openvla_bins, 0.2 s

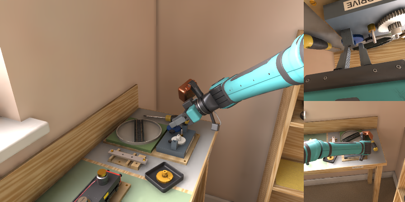R 85 81 875, -68 48 55, -41 38 -83, 22. Camera 494, -1 -91 -42

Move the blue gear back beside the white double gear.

128 129 128 128 128 128 51
